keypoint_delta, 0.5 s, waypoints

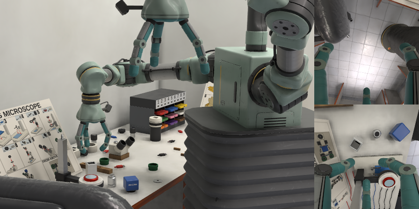R -211 483 1587, -1 100 1, 45 1 -89, 57, tips 0 -36 146, 31 18 147, -32 18 147. L 17 132 996, 1 100 0, -25 0 97, 142, tips 0 82 147, 71 -41 147, -71 -41 147. Base. Camera 638, 0 21 98, 100 -2 0

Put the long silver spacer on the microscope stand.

R491529556505500506500500494t500500500i500500500m500500500 L500500500 B500500500
